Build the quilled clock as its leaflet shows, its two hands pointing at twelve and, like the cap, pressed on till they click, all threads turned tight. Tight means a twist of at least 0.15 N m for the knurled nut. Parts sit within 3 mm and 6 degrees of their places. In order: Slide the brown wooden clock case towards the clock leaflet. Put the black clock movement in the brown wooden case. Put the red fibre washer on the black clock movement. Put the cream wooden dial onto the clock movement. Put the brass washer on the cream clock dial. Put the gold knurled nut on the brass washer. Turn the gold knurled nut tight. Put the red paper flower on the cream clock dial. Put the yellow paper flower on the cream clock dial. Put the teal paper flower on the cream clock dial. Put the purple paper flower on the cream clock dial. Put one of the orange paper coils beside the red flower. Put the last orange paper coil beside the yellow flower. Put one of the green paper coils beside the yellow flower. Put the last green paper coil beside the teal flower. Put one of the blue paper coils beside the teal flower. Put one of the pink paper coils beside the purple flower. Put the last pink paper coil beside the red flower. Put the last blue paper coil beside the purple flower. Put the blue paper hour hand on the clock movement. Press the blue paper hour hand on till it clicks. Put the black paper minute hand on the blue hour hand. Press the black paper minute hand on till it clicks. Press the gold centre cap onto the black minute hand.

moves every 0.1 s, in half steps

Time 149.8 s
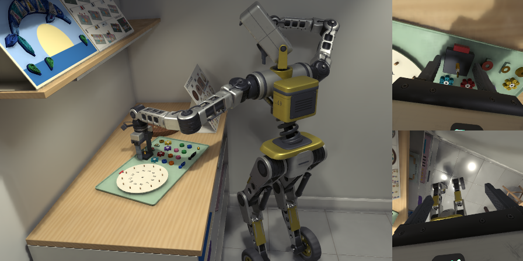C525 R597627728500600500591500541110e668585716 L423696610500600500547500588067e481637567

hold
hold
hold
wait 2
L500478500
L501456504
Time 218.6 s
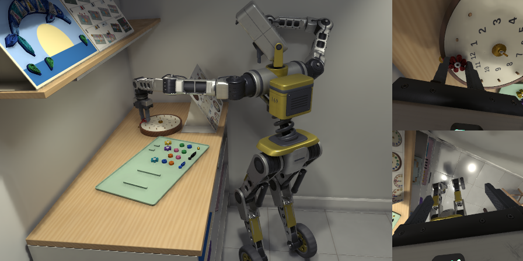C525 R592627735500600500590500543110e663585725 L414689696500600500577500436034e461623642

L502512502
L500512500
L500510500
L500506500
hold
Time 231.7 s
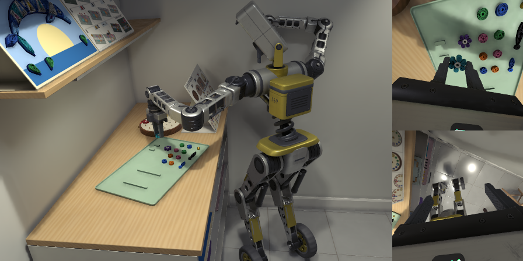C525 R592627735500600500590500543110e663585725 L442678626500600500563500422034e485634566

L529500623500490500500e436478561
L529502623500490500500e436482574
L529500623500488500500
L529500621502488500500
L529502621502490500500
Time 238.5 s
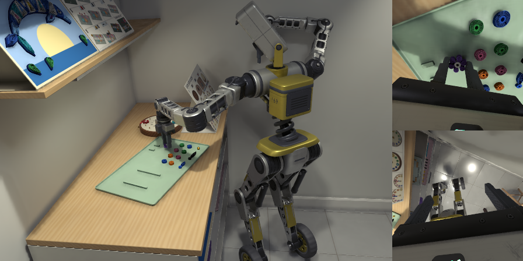C525 R592627735500600500590500543110e663585725 L449692625500600500554500416034e487634564

L484422545500486500500
L472438577500482500500
L462462602500482500500
L455484613500482500500
L457498615500482500500
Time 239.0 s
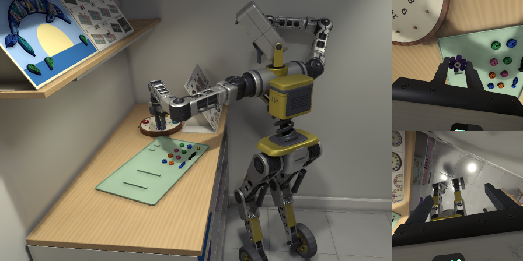C525 R592627735500600500590500543110e663585725 L440678647500600500567500426034e470628582

L462508606500484500500
L464518592500486502500
L471530571500488502500
L481538549500490502500
L489538524500494502500
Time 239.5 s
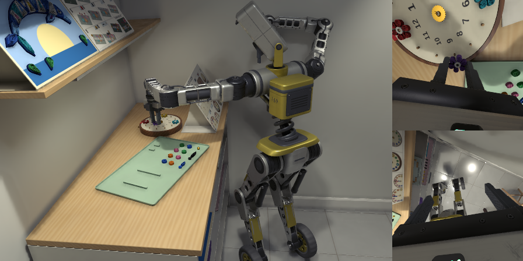C525 R592627735500600500590500543110e663585725 L432684670500600499576499435034e460624604

L495532507502496500500
L498518500
hold
hold
hold
hold
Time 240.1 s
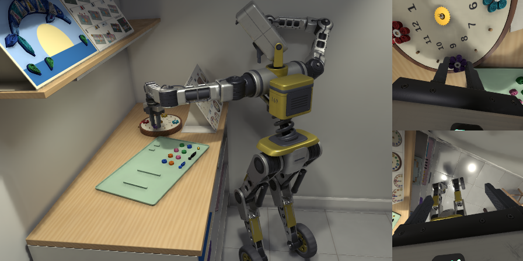C525 R592627735500600500590500543110e663585725 L432689671500600500577500436034e460624606

L500502500
L502504500
L502508498
L500510498
L498512500
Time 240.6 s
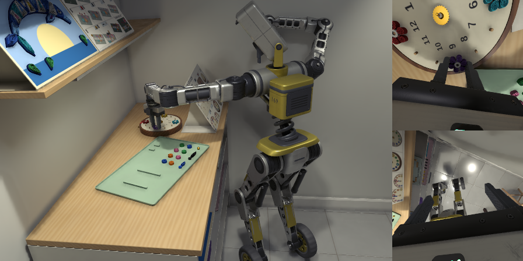C525 R592627735500600500590500543110e663585725 L432690671500600500577500436034e460624605

L500512500
L500510500
hold
hold
L500500500500500500506
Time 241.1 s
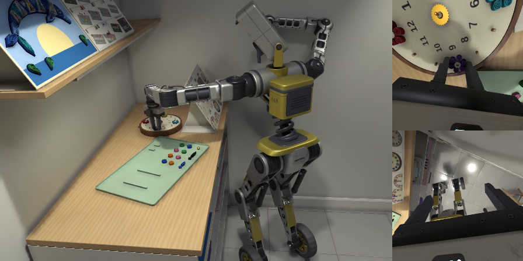C525 R592627735500600500590500543110e663585725 L432692671500600500577500436034e460625606

hold
hold
hold
L500474500
L503450494500500500491
L513442462
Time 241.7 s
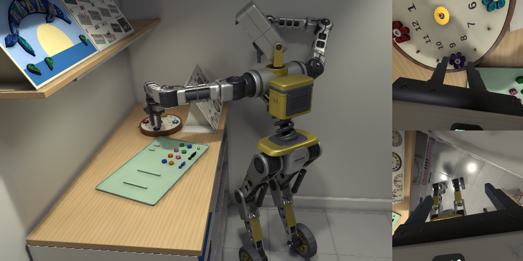C525 R592627735500600500590500543110e663585725 L432687670500600500577500436031e460624604

L524448428
L533466401e539516404
L538484384e552530396
L542494379e564540396
L542500379
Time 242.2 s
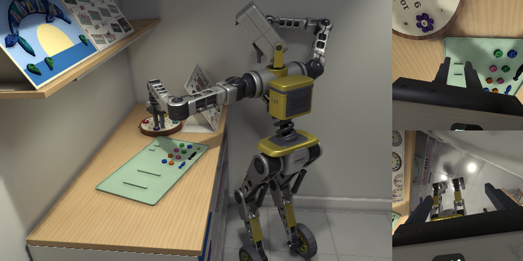C525 R592627735500600500590500543110e663585725 L441678644500600501577501436031e473630579

L542504379
L542508379
L537516390e593502427
L531528405e587498442
L523542430e565504463
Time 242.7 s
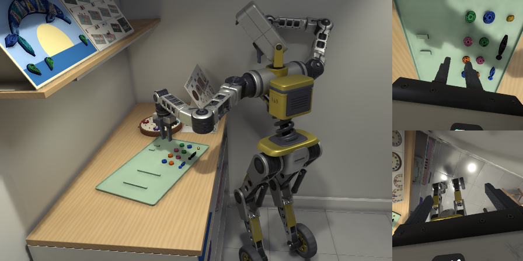C525 R592627735500600500590500543110e663585725 L452682613500600501577500436031e497634557

L516550455e545508478
L507544477
L503534490
L501518496
hold
